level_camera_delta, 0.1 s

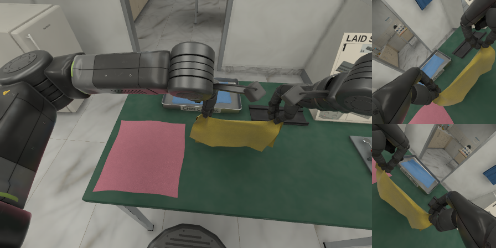R 242 354 300, 0 100 0, -13 0 99, 0, tips 16 41 123, 23 56 125, 7 55 125, -10 43 56, -22 42 51. L 55 353 320, 0 100 0, -32 0 -95, 0, tips 14 -42 124, 24 -46 124, 6 -50 125, -11 -43 56, -22 -42 51. Base. Head 6 49. Camera 517, 0 78 62, 100 1 0

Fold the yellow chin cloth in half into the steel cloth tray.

R500500500t504530484i498484493m497485492r499500501l501499500 L500500500t506466481i494515492m498516490r500500500l501501501 B500500500 E501500
